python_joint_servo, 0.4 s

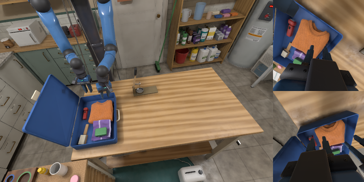R joints -28 11 100 -5 -99 -146, 499 -17 151, 22 3 -98, 13 99 5, 27. L joints -8 21 84 10 -101 -149, 566 108 138, 4 -18 -98, -35 92 -18, 33. Torso joints 832. Base. Camera 1174 319 837, -66 2 -75, 13 99 -8
right.servo_j([-0.481, 0.200, 1.742, -0.080, -1.733, -2.549])
right.gripper.move(0.027)
left.servo_j([-0.138, 0.372, 1.458, 0.181, -1.764, -2.599])
left.gripper.move(0.033)
torso.move(0.832)
base.move(0.000, 0.000, 0.000)

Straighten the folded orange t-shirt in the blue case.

right.servo_j([-0.418, 0.273, 1.510, 0.025, -1.635, -2.656])
left.servo_j([-0.145, 0.314, 1.423, 0.134, -1.679, -2.785])
left.gripper.move(0.028)
